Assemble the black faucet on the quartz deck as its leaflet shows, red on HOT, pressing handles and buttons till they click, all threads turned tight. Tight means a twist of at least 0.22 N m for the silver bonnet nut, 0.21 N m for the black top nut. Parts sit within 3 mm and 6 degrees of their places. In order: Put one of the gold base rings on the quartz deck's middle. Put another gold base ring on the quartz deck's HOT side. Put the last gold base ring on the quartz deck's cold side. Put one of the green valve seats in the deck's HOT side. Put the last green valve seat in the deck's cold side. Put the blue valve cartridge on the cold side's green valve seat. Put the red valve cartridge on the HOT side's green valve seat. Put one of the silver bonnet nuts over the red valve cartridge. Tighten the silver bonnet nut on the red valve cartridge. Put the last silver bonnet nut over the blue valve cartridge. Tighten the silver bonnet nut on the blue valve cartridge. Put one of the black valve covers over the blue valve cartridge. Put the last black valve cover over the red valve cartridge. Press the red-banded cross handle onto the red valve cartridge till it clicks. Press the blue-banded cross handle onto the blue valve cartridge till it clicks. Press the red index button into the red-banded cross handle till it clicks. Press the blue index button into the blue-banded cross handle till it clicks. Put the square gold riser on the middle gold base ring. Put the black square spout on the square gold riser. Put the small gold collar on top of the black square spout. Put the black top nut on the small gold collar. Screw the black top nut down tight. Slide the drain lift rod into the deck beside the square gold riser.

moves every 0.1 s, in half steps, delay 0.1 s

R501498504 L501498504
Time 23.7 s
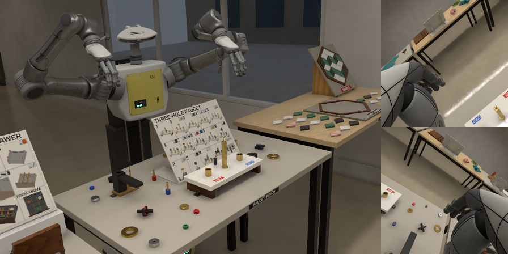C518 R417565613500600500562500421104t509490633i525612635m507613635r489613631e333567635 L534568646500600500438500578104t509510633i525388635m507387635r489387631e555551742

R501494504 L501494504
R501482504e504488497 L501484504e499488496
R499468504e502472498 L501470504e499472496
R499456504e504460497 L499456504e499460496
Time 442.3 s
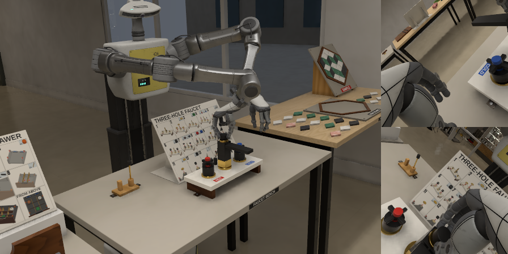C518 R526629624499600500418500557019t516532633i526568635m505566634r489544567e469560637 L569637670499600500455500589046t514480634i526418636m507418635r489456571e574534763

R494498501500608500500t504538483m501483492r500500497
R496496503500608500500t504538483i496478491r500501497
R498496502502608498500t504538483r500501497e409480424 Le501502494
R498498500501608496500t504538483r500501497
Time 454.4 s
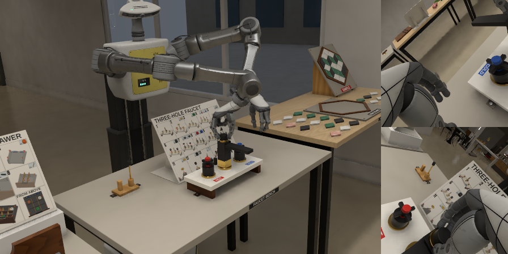C518 R526629624499600500404499529025t515529634i525570635m506571636r489544571e469559637 L569637670499600500455500589046t514480634i526418636m507418635r489456571e574534764

Rt501510498i499496499m500495498
Rt503527492i498490497m500488495r500500497
Rt504537485i497483493m499482491
R494498503500510498500t503529489i498486494m499485493r500500497
R494498503500550498500t503529489i498485494m499484493r500500497
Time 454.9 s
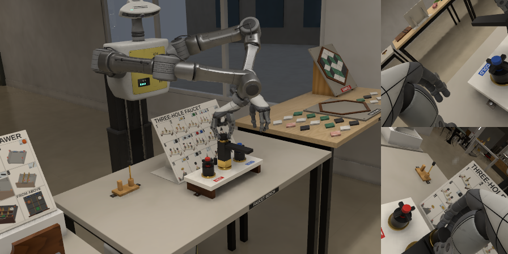C518 R526629624499600500404499529020t515532634i525568635m507569635r489544569e469559637 L569637670499600500455500589046t514480634i526418636m507418635r489456571e574534764

R494496503500588500500t503529489i498485495m500485494r500500497
R494498503500606500500t503530489i497484495m500484494r500500497e473502470
R494498503500608498500t503534486i497482494m500482493r500501497
R494498503500608498500t504538483i496480492m499480491r500501497
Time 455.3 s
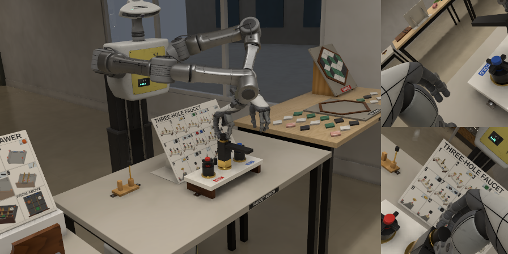C518 R526629624499600500434500575020t516532634i527567635m507568635r489544565e465559633 L569637670500600500455500589046t514480634i526418636m507418635r489456571e574534764

R496498503502608498500t504540481r500501497e413484425 Le501502494
R498498502502606498500t504540481
R498496502500608498500t504540482i495480492r500501498e403466439
R500496502500608498500t504539482e409450454
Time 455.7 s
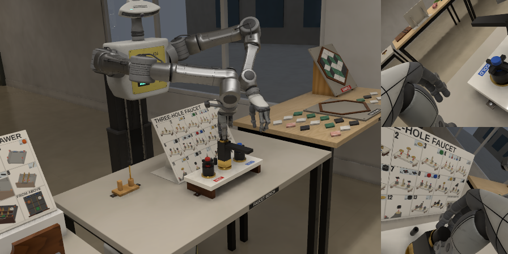C518 R526630624499600499509501600018t516532634i527567635m506567635r489545562e446555616 L569637670500600500455500589046t514480634i526418636m507418635r489456571e574534764

R500496502499606496500t504540482r500501499e430432471
R500496500499598496500t504540481e458414493
R502498502500590498500t504540481e506386527
R505500503500582498500t504540482
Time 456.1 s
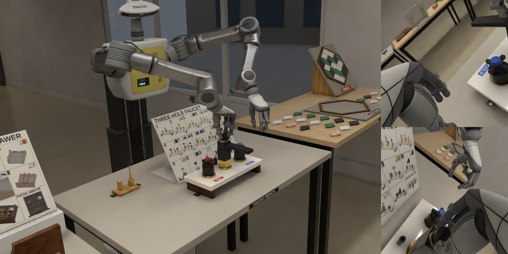C518 R526630624499600500577501564019t516532634i525567635m505567635r489546560e431539610 L569637670500600500455500589046t514480634i526418636m507418635r489456571e574534764

R503500506500574498500t504540481
R500500502500572500500t504541481
R502496498498554500500t504541481
R502496498494524501500t503540481
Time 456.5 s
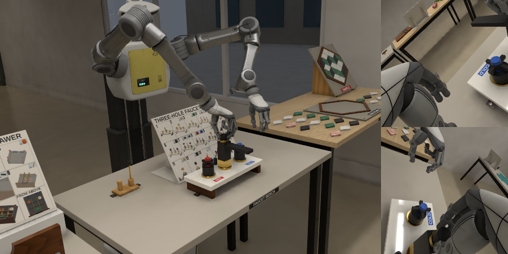C518 R526630624500600502599500510019t515532634i525567635m505566635r489546560e449510633 L569637670500600500455500589046t514480634i526418636m507418635r489456571e574535763

Rt503541481
R499496496498500500500t503541481
Rt502538483i497480492m501483491
Rt501519494i499490497m501491496
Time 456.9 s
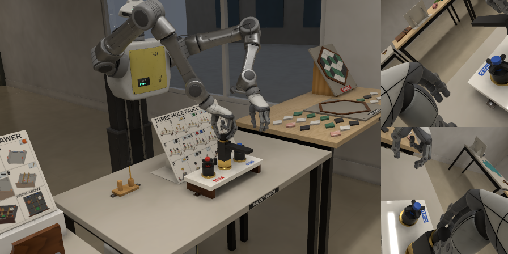C518 R526630624500600501600500499019t516532634i525567635m505567635r489546560e456506642 L569637670500600500455500589046t514480634i526418636m507418635r489456571e574534763

Rt500499500i499500500m499500500
Ri499501500m499500500
Ri499501500m499501500
Rt500501500i500500499m500502500
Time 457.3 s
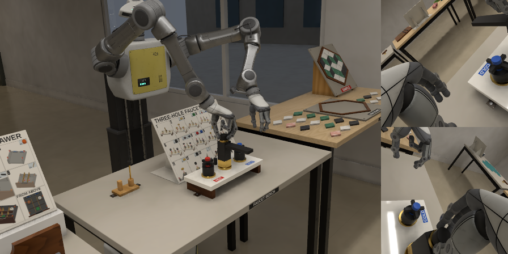C518 R526629624500600500600500499023t515529634i525569636m505567635r489546560e456506642 L569637670499600500455500589046t514480634i526418636m507418635r489456571e574535763

Ri500501500
Rt500497499i500505500m500505500r500500501
Rt499494499i500509500m501508500r500498505
Ri500507500r500499506
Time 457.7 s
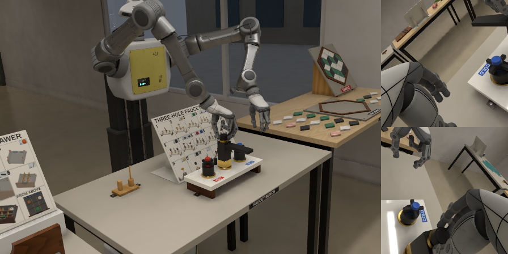C518 R526629624500600500600500499027t515527635i525571636m505570635r489546560e456506642 L569637670500600500455500589046t514480634i526418636m507418635r489456571e574535763

Rt500497500i500503500m501505500r500499506
Rt500501500m501502500r500499506
hold
R496500503500482500500r500499503
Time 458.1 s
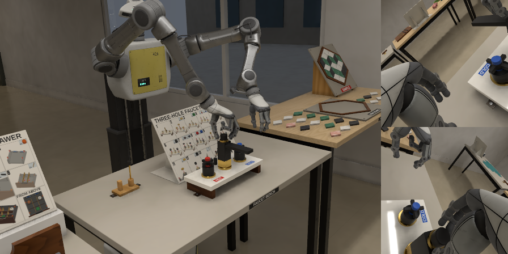C518 R526629624500600500600500499038t514523634i525577636m506577635r489544568e456506642 L569637670499600500455500589046t514480634i526418636m507418635r489456571e574535764

R497502509502456500500
R496502503502442500500e375610340
R494498491500436498500e374652350
R494492489500424498500e407670392
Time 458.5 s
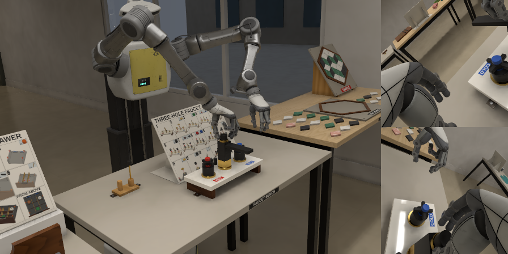C518 R527630626498600500596502526037t514524634i525577636m507577635r489543571e442516624 L569637670500600500455500589046t514480634i526418636m507418635r489456571e574535764

R493492495502414498500e457664438
R494496501504404499500e516634483
R497498505504396499500
R497498505504392499500e592576540
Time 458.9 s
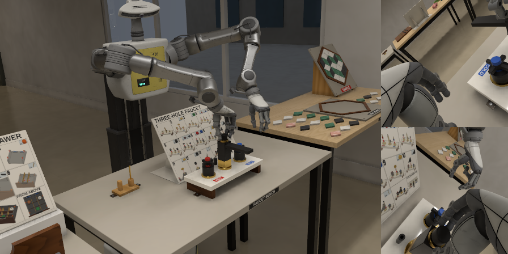C518 R526629624499600498563502578037t514524634i525577636m507577635r489543571e432547609 L569637670500600500455500589046t514480634i526418636m507418635r489456571e574535764

R494500503502392502500
R497500505500390502500e621540582
R495500505500390502500e623522595
R495498505498392502500
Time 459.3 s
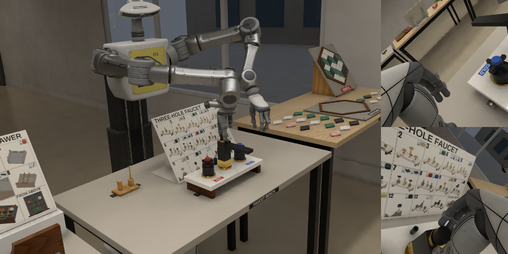C518 R526630624501600500486500599037t514524634i525577636m507577635r489543571e451558619 L569637670500600500455500589046t514480634i526418636m507418635r489456571e574535764

R495496505498392502500e588512593
R492496503498390502500
R492496501496394503500
R494498501496428503500
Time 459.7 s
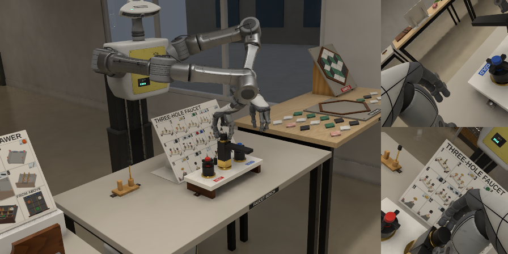C518 R526629624501600501419500558037t514524634i525577636m507577635r489543571e467560634 L569637670499600500455500589046t514480634i526418636m507418635r489456571e574534764

R494498501498470502500
hold
hold
Ri500499500m500499500
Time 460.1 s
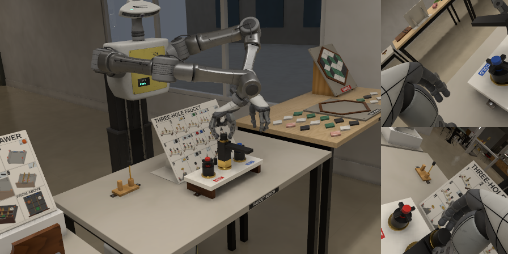C518 R525629624500600501404500529037t514524634i525577636m507577635r489543571e469560636 L569637670500600500455500589046t514480634i526418636m507418635r489456571e574534763

Rt501503500i500495500m500495500
Rt501504500
Ri500495500m500495500
Rt500503501i500495500m500495500
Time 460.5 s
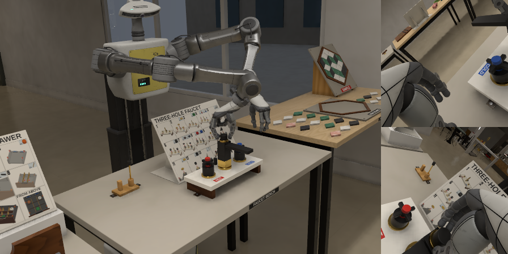C518 R525629624499600500404499529031t515526634i525573636m507573635r489543571e469560637 L569637670499600500455500589046t514480634i526418636m507418635r489456571e574534764

Rt500503501i500495500m500495500
Rt500498500i500494500m500495500
Ri500494500m500499500
Rt501508498i500498499m500497498
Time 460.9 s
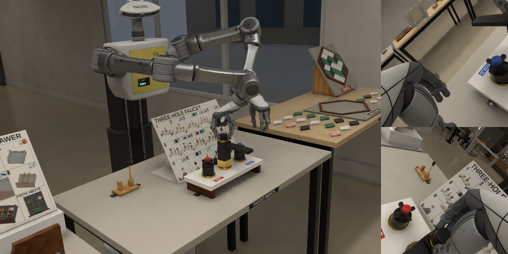C518 R525629624499600500404499529025t515527635i526568636m507569636r489543571e469560637 L569637670499600500455500589046t514480634i526418636m507418635r489456571e574534764

Rt503525493i498491496m500490495r500501498
Rt504538486i497484493m499483492r500500497
Rt503532489i498485494m499486494r500500497
R494498503500502500500t503530490m499485494r500500497
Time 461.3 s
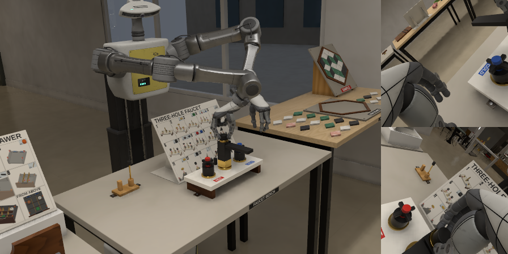C518 R525630624499600500404499529021t515530634i525567635m506568635r489544569e469560637 L569637670499600500455500589046t514480634i526418636m507418635r489456571e574534764

R494498503500536498500t503531489i497484494r500500497e508504509
R494498503500580498500t503532488r500500497
R496498503500602500500t503534487i497483494m500485493r500500497
R496498503502608500500t504538484i497481492m500483491r500501497e460502454
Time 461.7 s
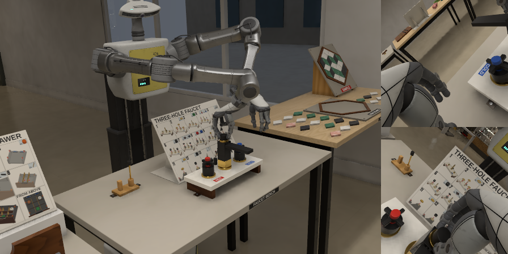C518 R525630624500600500422500563020t515530634i525567635m506567635r489544565e468560635 L569637670500600500455500589046t514480634i526418636m507418635r489456571e574534763

R496498503502608500500t504540482i496479491m500481490r500501497
R496498501500608498500t504540482m499481491e414484423
R496498501500608498500t504540482r500501498e407474426
R498498500502608498500t504540482
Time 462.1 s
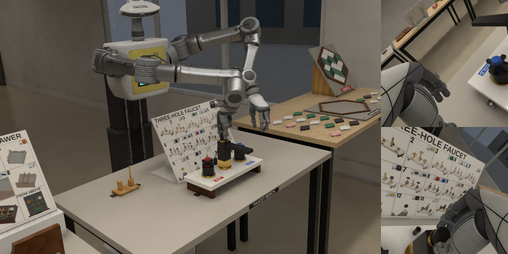C518 R526630624499600499492501600020t515531634i525567635m508567635r489545562e453557621 L569637670500600500455500589046t514480634i526418636m507418635r489456571e574534764

R498498500502608498500t504541482m498482491r500501499e408458448
R498498498500608498500t504541482r499501499
R498498500500602498500t504541482i498479492e445420485
R500498502499592496500t504540482e486392514
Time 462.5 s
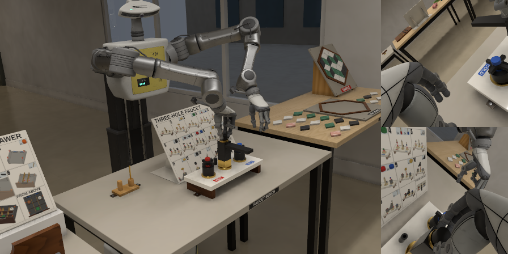C518 R526630624498600500567501574020t515531634i525567635m507566635r489546560e434547610 L569637670500600500455500589046t514480634i526418636m507418635r489456571e574534764

R500500502500584498500t504541482
R501500506500576498500t504541481i496481492m499483492
R499500506500570500500t504541481
R498498502498560500500t504542481m499485493
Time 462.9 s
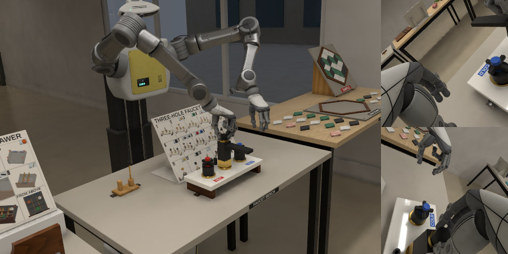C518 R526630624500600502598500521019t515530634i527565635m506565634r488546560e440519621 L569637669500600500455500589046t514480634i526418636m507418635r489456571e574535764

R498496500494534501500t504542481
R498496500494512501500t504541481
Rt504541481
Rt504541481
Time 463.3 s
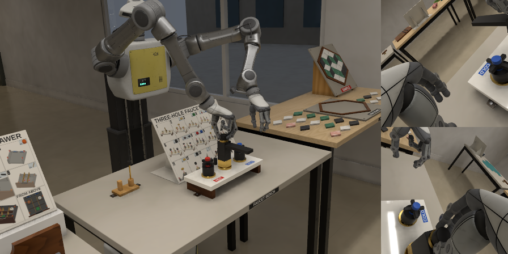C518 R526630624500600501600500499019t515530634i527566635m506565634r488546560e456507642 L569637670499600500455500589046t514480634i526418636m507418635r489456571e574535763

R498496500498498500500t502528490i497487495m500490495
Rt500506499i499496499m500497499
Rt500499500i499500500m500501500
Ri500501500
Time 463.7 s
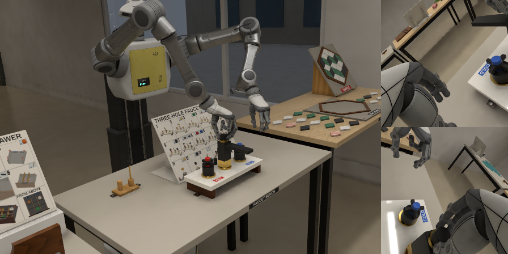C518 R526630624500600501600500499021t515529634i527566635m506565634r488546560e457506642 L569637670499600500455500589046t514480634i526418636m507418635r489456571e574535764

Rt500500499m500501500
Ri500501500m500501500
Rt500498500i500504500m500504500
Rt499496500i500508500m500508500r500498504
Rt499495500i500508500m501509501r501499506
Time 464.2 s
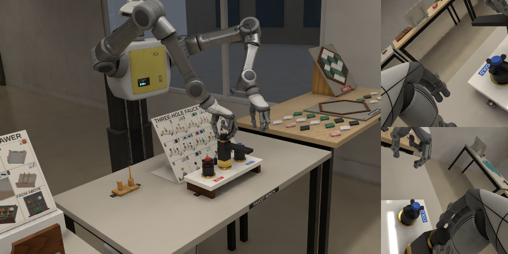C518 R526630624500600500600500499025t515527634i527569635m506568635r488546560e457506642 L569637670500600500455500589046t514480634i526418636m507418635r489456571e574535764

Rt500497500i499506500r500500507
Rt500500501r500499506
Rt500501500r500499505
R496500503500492500500m500501500r501498504
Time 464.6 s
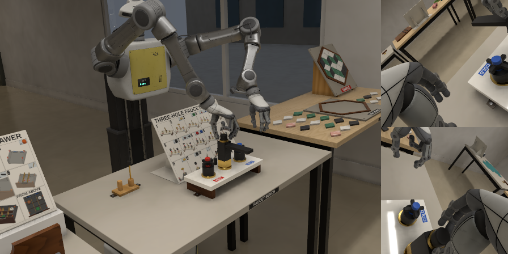C518 R526629624500600500600500499038t514523634i526577635m507576635r489545567e457506642 L569637670499600500455500589046t514480634i526418636m507418635r489456571e574535764

R497500507502470500500t500501500
R497502507502448500500r500500501
R495500497500442498500e368632339
R496496488500436498500e390662370
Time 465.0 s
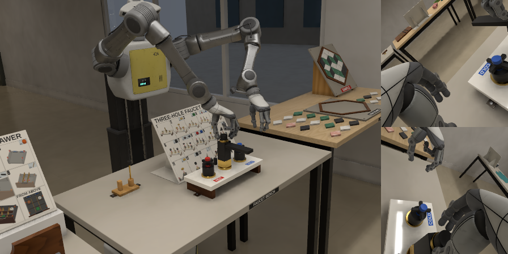C518 R527630626499600500598501521038t514523634i526577635m507577635r490543571e446513628 L569637670499600500455500589046t514480634i526418636m507418635r489456571e574535763

R494492491502424498500e429668414
R494494501504412499500e481648460
R495496505504402499500
R497498507504394499500e573594527
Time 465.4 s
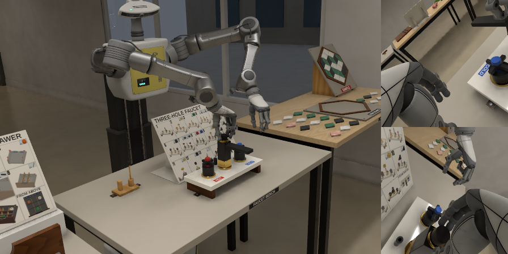C518 R526630624499600499572501569037t514524635i526577635m507577635r489544571e430543609 L569637670500600500455500589046t514480634i526418636m507418635r489456571e574535764

R497500505502392502500
R497498505502392502500e613542569
R495500505500392502500
R495498505500392502500e617518596
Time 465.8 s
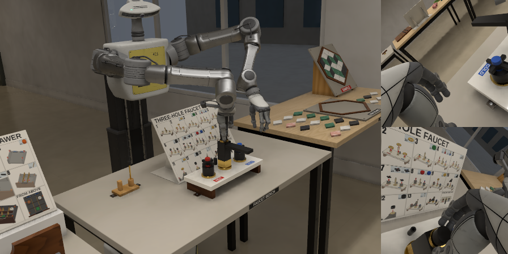C518 R526630624501600500501500600037t514524635i526577635m507577635r489544571e447558617 L569637670500600500455500589046t514480634i526418636m507418635r489456571e574535764

R495498505498392502500
R497496505498390502500
R495498505498392502500e558508570
R492498503496402503500
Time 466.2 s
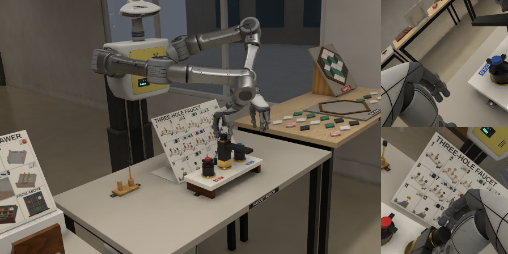C518 R526630624501600501428500569037t514524635i526577635m507577635r489544571e466561633 L569637670500600500455500589046t514480634i526418636m507418635r489456571e574534764

R492496501496440503500
R494498503498478502500
hold
hold
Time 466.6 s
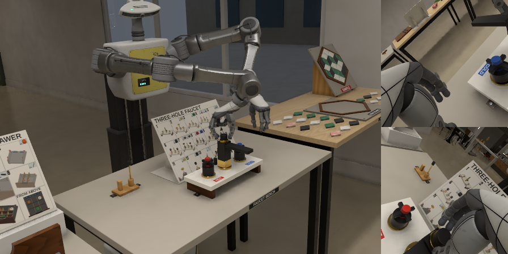C518 R525629624500600501404499529037t514524635i526577635m507577635r489544571e469560637 L569637670500600500455500589046t514480634i526418636m507418635r489456571e574534763

hold
Rt500502500m500499500
Rt501505500i500497500m500496500
Rt501506500i500496500m500495500
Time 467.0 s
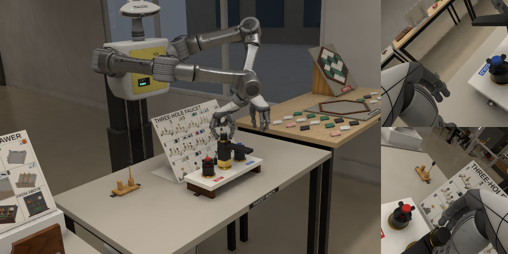C518 R526630624499600500404499529037t514524635i526577635m507577635r489544571e469560637 L569637670499600500455500589046t514480634i526418636m507418635r489456571e574534764

Rt501506500i500496500m500495500
Rt500502500i500496500m500495500
Rt500500499i500496500m500495500
R494498501i500496500m500495500
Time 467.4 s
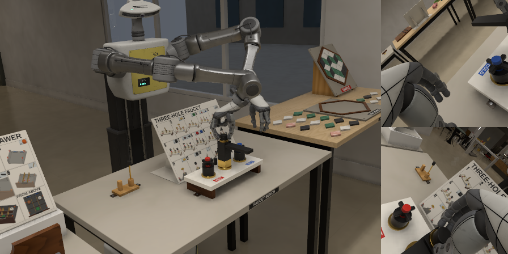C518 R526630624499600500404499529027t515529635i526573635m507571635r489544571e469560637 L569637670499600500455500589046t514480634i526418636m507418635r489456571e574534764

Ri500496500m500500499
Ri500496500m500500499
Ri500496500
Ri499500500
